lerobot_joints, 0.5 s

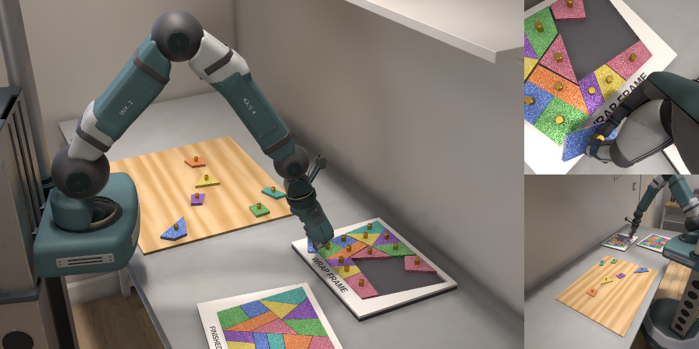R joints -1 34 116 17 67, 541 47 76, -6 55 -83, 45 -73 -52, 4, tips 21 23 125, 19 44 117, 5 40 64. Torso joints 628. Base. Camera 302 -1335 985, 8 88 -46, 99 -11 -4
{"j1.pos": -1.2, "j2.pos": 33.7, "j3.pos": 116.2, "j4.pos": 17.3, "j5.pos": 67.1, "grip.pos": 4, "thumb_x.pos": 20.7, "thumb_y.pos": 23.3, "thumb_z.pos": 125.4, "index_x.pos": 19.1, "index_y.pos": 44.2, "index_z.pos": 117.4, "middle_x.pos": 5.2, "middle_y.pos": 40.0, "middle_z.pos": 64.2, "t1.pos": 628.0, "forward.pos": 0.0, "left.pos": 0.0, "turn_left.pos": 0.0}

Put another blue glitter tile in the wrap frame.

{"j1.pos": 5.0, "j2.pos": 45.6, "j3.pos": 98.1, "j4.pos": 12.5, "j5.pos": 45.8, "grip.pos": 0, "thumb_x.pos": 21.2, "thumb_y.pos": 31.3, "thumb_z.pos": 124.1, "index_x.pos": 19.8, "index_y.pos": 39.7, "index_z.pos": 115.2, "middle_x.pos": 5.2, "middle_y.pos": 40.0, "middle_z.pos": 64.2, "t1.pos": 628.1, "forward.pos": 0.0, "left.pos": 0.0, "turn_left.pos": 0.0}
